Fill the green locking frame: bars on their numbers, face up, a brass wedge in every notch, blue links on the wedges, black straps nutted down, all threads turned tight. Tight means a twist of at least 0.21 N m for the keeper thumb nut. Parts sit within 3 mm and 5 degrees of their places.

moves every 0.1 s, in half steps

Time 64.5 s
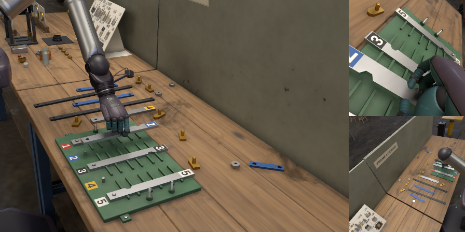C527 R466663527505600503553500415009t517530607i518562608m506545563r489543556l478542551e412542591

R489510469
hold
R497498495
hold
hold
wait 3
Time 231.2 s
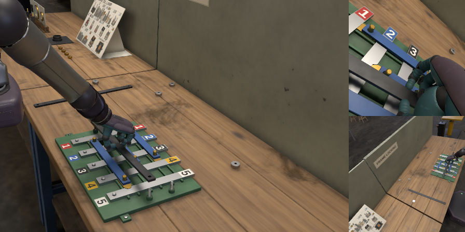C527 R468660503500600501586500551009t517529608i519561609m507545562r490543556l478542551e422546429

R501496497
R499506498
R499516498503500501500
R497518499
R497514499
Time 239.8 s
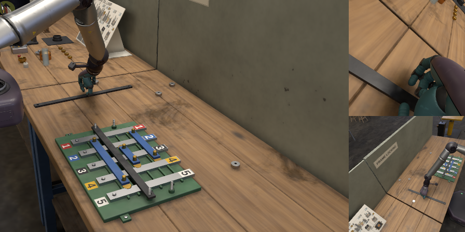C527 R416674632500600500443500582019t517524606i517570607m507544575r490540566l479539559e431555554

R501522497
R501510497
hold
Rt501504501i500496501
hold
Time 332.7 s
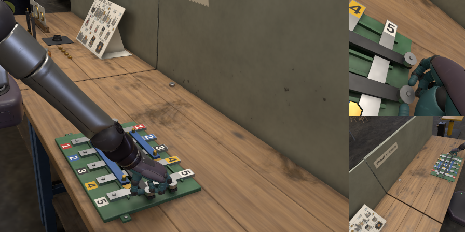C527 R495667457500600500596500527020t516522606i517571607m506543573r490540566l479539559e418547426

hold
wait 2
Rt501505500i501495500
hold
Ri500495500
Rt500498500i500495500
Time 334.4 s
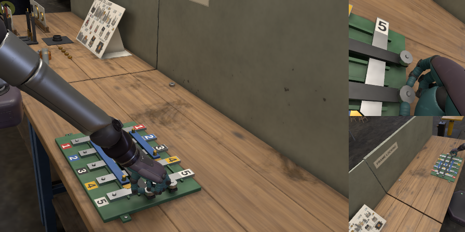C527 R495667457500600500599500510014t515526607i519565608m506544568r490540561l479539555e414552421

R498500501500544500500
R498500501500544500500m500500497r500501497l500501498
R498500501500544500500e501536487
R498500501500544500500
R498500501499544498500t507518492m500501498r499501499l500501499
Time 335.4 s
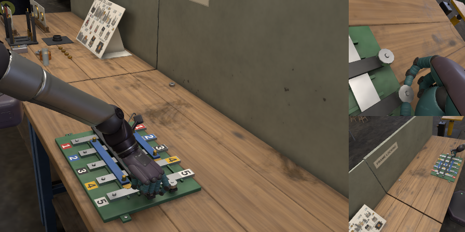C527 R494667457500600500589500454014t515526607i525564609m506545563r490542556l478542551e416563418

R502500506500516500500t507519491i496481488r500501499
R503500508500514500500
R502500506500514500500
R501500504498522501500t509518491
R499500503500530500500e524518511
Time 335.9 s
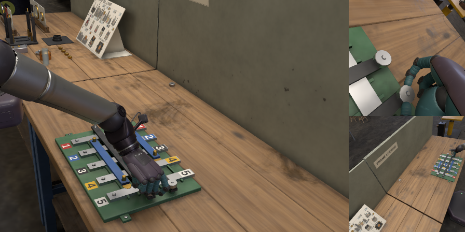C527 R494667457500600501583500445013t514527607i523565609m506545563r490543556l478542550e419563419

R499500503500530500500
R499500503500526500500t510518490
R501500502500520500500
R501500502498516501500
R501500502500516500500
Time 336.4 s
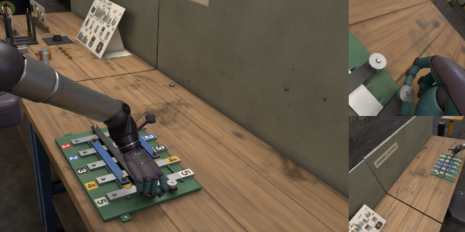C527 R494667457501600500573500431013t515527607i523565609m506545563r490543556l478542550e422566421

R501500502500516500500t511518490
R498500501500500500500
hold
hold
hold
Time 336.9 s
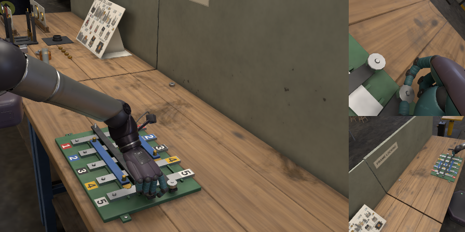C527 R494667457501600500572500431013t517527607i523565609m506545563r490543556l478542550e422565421

hold
R501500502500492500500
R504500502499482503500
R504500502499460503500e479492490
R505500504500440500500
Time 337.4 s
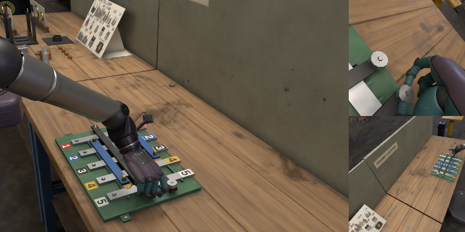C527 R494667457499600500581500441014t520526607i522565609m506545563r490543556l478542550e421564420

R505500504502416499500
R506500506502398499500e455458489
R507502510500388500500t502519491i499481489e474440508
R505502511500384500500e509420539
R502502511502382499500e552402579
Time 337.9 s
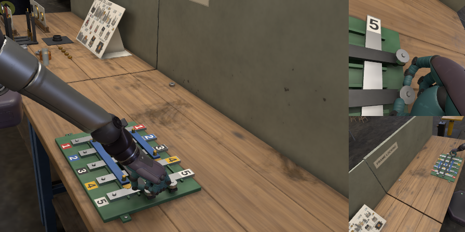C527 R495668458499600500600501509012t526526606i525563608m506545563r490543556l478542550e414554420

R502498506501384497500t498518492i497481488e577412600
R501496502501394497500
R502496496500410500500i497484490
R502496492500434500500i502486492
R502496492500454500500
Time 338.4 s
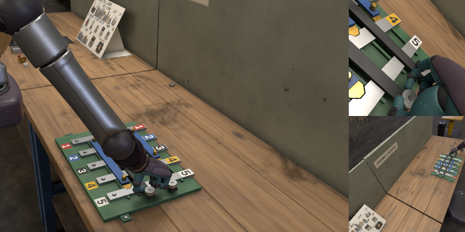C527 R495668460500600500572500569008t529530606i521560608m506545563r490543556l478542550e428543436

hold
Rt493514493
hold
hold
R497498499500500500500
Rt491512493i501486491
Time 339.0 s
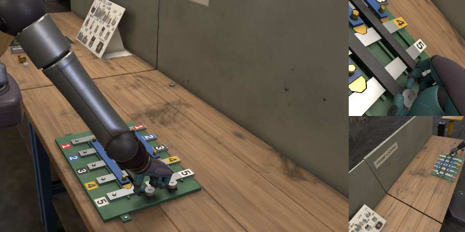C527 R495667460500600500567500574007t530531606i520561608m506545563r490543556l478542550e429543437

hold
hold
Rt494516492i501483491
R506498491t496517491
hold
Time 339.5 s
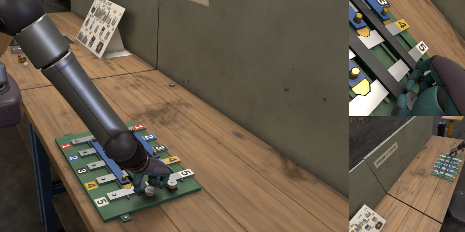C527 R494668461500600501567499574001t525535605i519557607m506545563r490543556l478542550e429543437

Rt495516492i503483490
Rt497507498i503486491l500500501
Rt496499503i501495495m500500502r500500503l501499503
Rt495487505i499509499m500498507r500499504
Rt495480506i498517500m500499507r500499506l500499505
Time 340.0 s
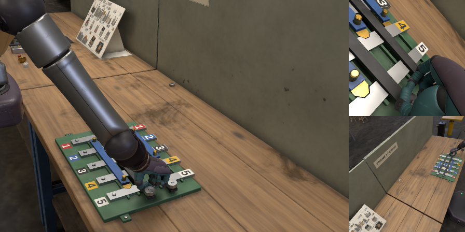C527 R494667462500600501567499574000t525544601i519555607m506545564r490543557l478541552e429543437

Rt492478506i498518501r500499504l500499504
R503504486t491477506i498511501m500501506
Rt488479504r500500502l500500502
Rt487478504r500500502l500500502
Rt487480502
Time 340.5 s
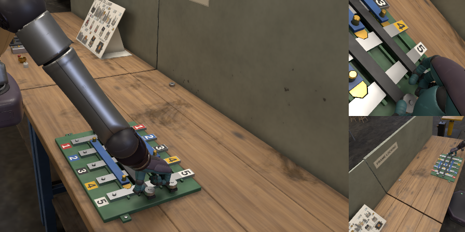C527 R494667460500600500567500574024t518519607i517572607m506544574r490542563l478540557e429543437

Rt493492500r500500502
Rt502506499l501500501
Rt505509499r500499501
Rt505509499r500499501
Rl500499501
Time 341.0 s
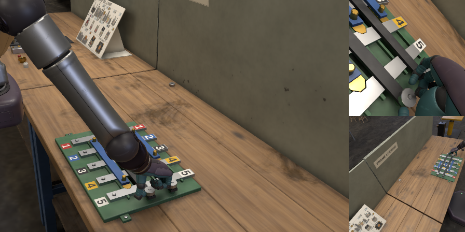C527 R495667459500600501567500574024t516520607i517572607m506544574r490541565l479540559e429543437

Rr500499501
Rt500500499i500501500
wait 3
R498490497t501500500
R500482493
R500466493
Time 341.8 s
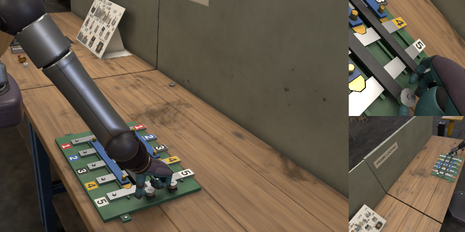C527 R495667459500600501567500574024t517520606i517573607m506544574r490540566l479539560e429543437

R499458496
R499458498
R498468501
R498480501t499500500
hold
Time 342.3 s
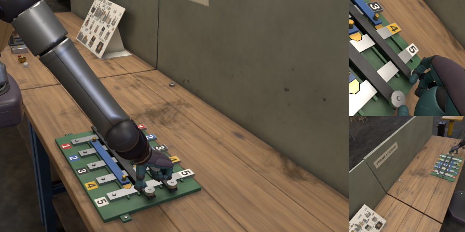C527 R495660458500600501567500574024t517520606i517573607m506544574r490540566l479539560e427537440

hold
hold
R498508501
R497516499497500499500
R497528499
R497534499
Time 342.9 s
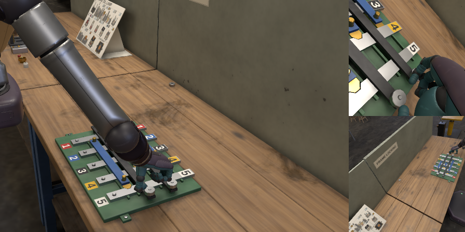C527 R495662458500600500567500574024t516520606i517573607m506544574r490540566l479539560e428539439

R496536501
R496530501
R497518499
hold
hold
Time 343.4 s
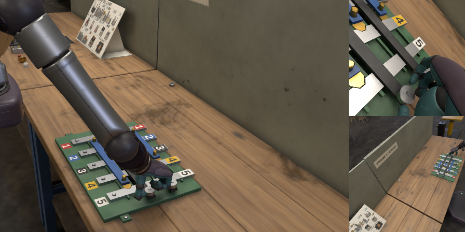C527 R495667458500600499567501574024t516520606i517573607m506544574r490540566l479539560e429543437

hold
Rt501504500i501495500
hold
Rt501505500
Ri500495500
Ri500495500
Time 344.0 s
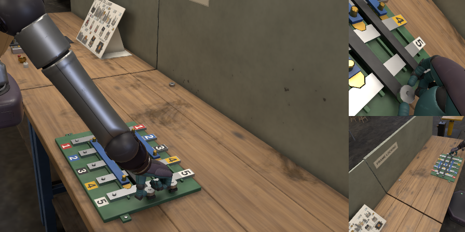C527 R495667458500600499567501574016t517525606i517568607m506544574r490540566l479539560e429543437

Rt499497500
Rt500501500i501497499
Rt501509497i502491496m500500497r500500498l500500498
Rt502517494i503486492r500500497l501500497
Rt502517493i503484491m500500497
R497498502500502500500t502519493i503482491m500500497r500500497l501501497
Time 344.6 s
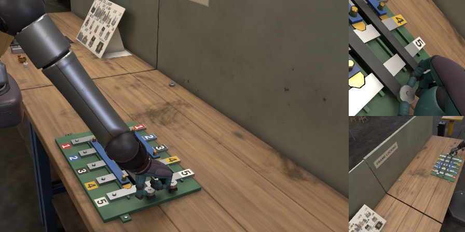C527 R495667458500600499567501574014t517526606i518565608m507544572r490540563l479539557e429543437

R497498502500512500500m500500497r500500497
R497498502500526500500i503481490m500500497l501500498
R496500501500536500500m500500497r500500497l500500498
R497500499499542498500
R499500498499544498500t505518492m500500497r500500497l500500498
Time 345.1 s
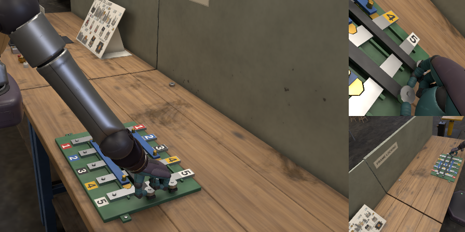C527 R495667458500600500579500562014t514527607i518566608m507544567r491540560l479540554e426542435

R498498501500492500500
Rm500500497r499501498l500501498
hold
hold
Rm500501499r500501499l500501499
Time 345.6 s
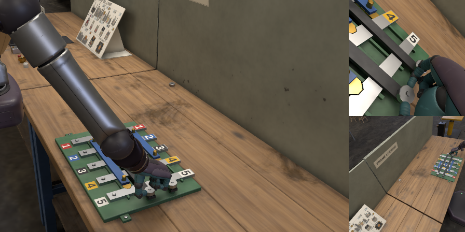C527 R495667458499600500576501565014t516526607i518565608m507544564r490541557l478541552e427542436

R497500502500504500500
R495500503500516500500
R495500503502528499500r500502499
R497500502502536499500
R497500502502540499500
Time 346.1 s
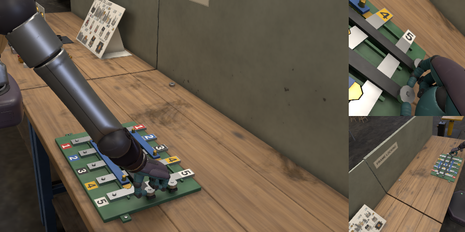C527 R495667458500600500583500556014t513527607i518566608m507545563r490543556l478541551e425542434

R497500502500542500500
R498500501499540498500t508518491
R498500504499528498500
hold
R498498501500496500500
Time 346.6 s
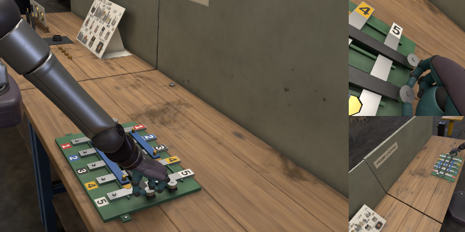C527 R495667458500600500593500536013t512527607i518565608m507545563r490543556l478541551e420545428

hold
Rt510518491
hold
hold
R498500504500494500500
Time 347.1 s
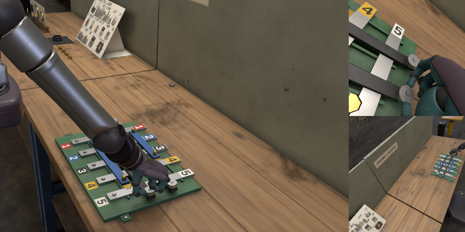C527 R495667457500600500592500540014t513527607i518565608m507545563r490543556l478541551e421544430

R499500506502484499500
R500500507502464499500
R500500507502446499500
R498500508500424500500
R498500511500406500500
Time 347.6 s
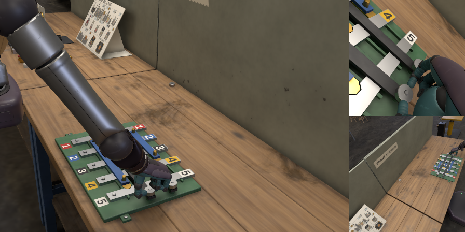C527 R496667457501600500574500568014t520526607i517565608m507545563r490543556l478541551e426543434

R494500513500394500500i503482490
R492500513500390500500
R490500511500388500500e556544530
R491500508501390502500
R491500508499400503500
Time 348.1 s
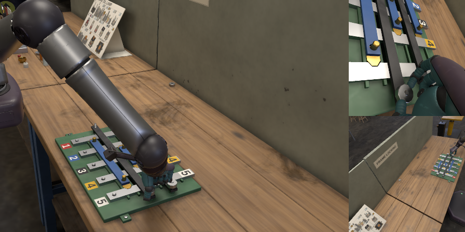C527 R496667458501600500513500599014t522526607i517565608m507545563r490543556l478541551e437550440

R490500507499416503500t498519491
R489500505500438500500
R491502504500456500500
hold
R492502503501488502500
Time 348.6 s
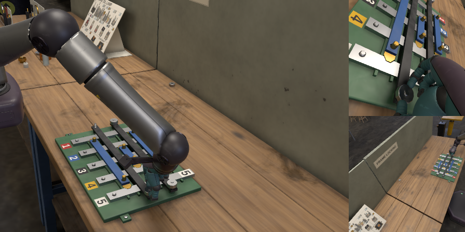C527 R495667459500600500469500595014t521526607i517565608m507545563r490543556l478541551e443556445

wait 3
R498498501500500500500
Rt499519491
hold
hold
Rt498516493i503484491
Rt499507497i501493497
Rt500499500i500501500
Rt500497500i500503500
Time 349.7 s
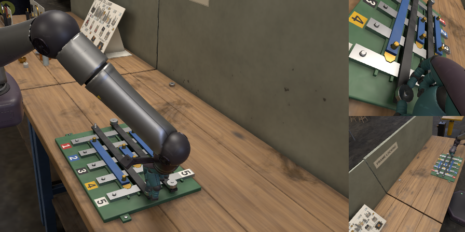C527 R495667459500600500469500595015t521526607i517566609m507545563r490543556l478541551e444556445

Rt499495501i499505500
Rt497494499i499507499m500499504r500499504l500500502
Rt496496499i499505499m500500506l500499503
Rt497500499m500500506r500498507l501498506
Rm500500506
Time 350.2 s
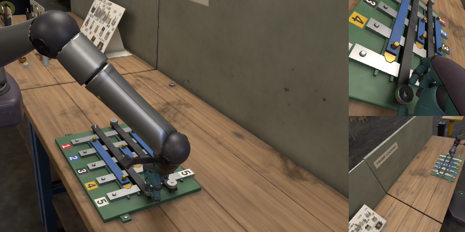C527 R495667459500600500469500595024t517520607i517573608m507545569r490541561l478540555e444556445

Ri500499500m500499505r500500504l500500503
Rm500499504r500500502l500500502
Rr500500502l500500502
Rm500500501
Rr500500502
Rr500499501
R496496501l500500501
R494488502
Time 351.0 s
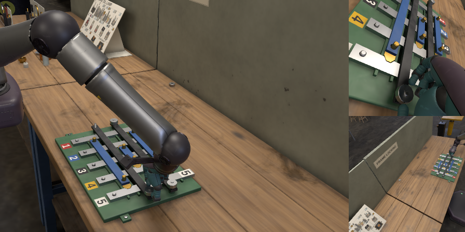C527 R495667459500600500469500595021t517522607i517572608m507544574r490540566l478539559e444556445

R491474501
R494454502
R496444501
R497448502
R498460501
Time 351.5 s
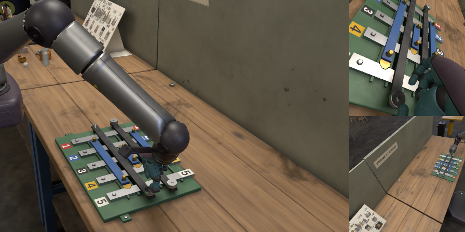C527 R495660459500600500469500595021t517522607i517572608m507544574r490540566l478539560e441550445

hold
hold
hold
hold
B500502500
B501509500
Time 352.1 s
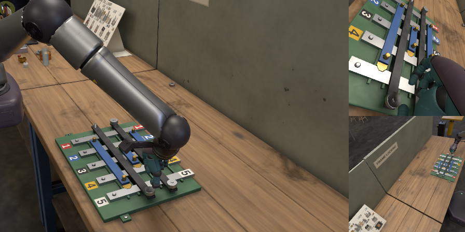C527 R495656459500600500469500595021t517522607i517572608m507544574r490540566l478539560e440549446

B502521500
B502534499
B503546499
B504555499
B505562499
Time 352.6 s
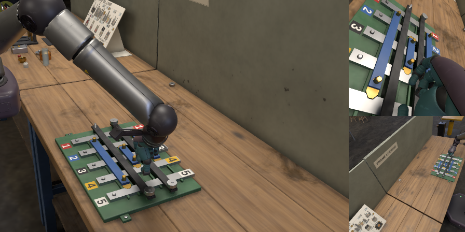C527 R486656475500600500469500595021t517522607i517572608m507544574r490540566l478539560e432548462

B505567498
B504569498
B504568499
B504564499
B504558499
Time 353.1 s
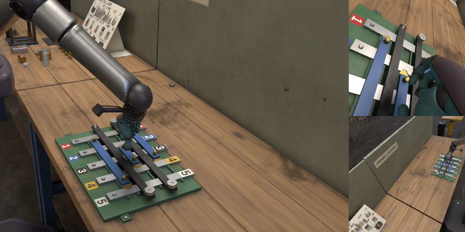C527 R471656505500600500469500595021t517522607i517572608m507544574r490540566l478539560e417549492

B504549499
B503539499
B502527499
B501514499
hold
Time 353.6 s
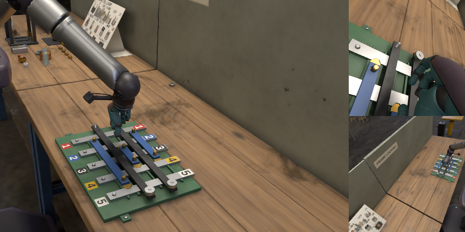C527 R462656521500600500470500595021t517522607i517572608m507544574r490540566l478539560e408549508

R499500496
hold
hold
hold
R500488512500504500500t500498500i500503500
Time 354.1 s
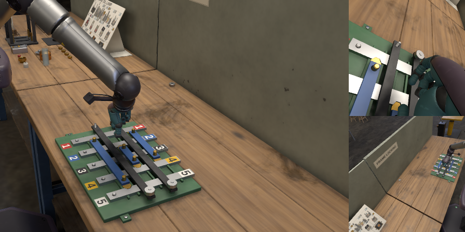C527 R463656521500600500470500595021t517522607i517572608m507544574r490540566l478539560e408549508

R505480526499512503500
R512478552498522504500
R520484578497534507500
R530492605498548508500
R536496625500558512500t499500500
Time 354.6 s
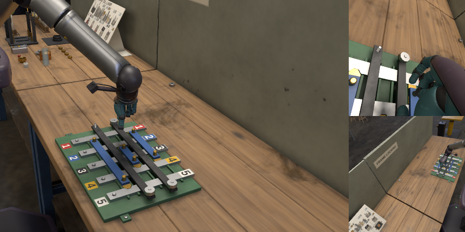C527 R466654532496600499486500599025t517520607i517575608m507544574r490540566l478539560e409545512

R541496638502564513500
R541498643502564513500
R540498646502566513500
R539498644503566512500
R541498643505566511500
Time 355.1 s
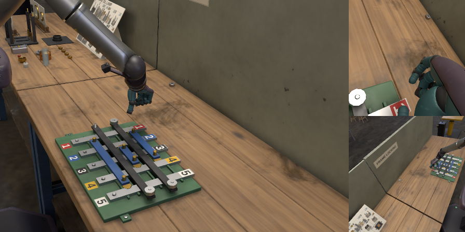C527 R475653561487599504532500595025t516520607i517575608m507544574r490540566l478539560e414541524

R541498643507566510500
R541498643508566509500
R541498643508568509500
R538498642510568508500
R540498641510568508500
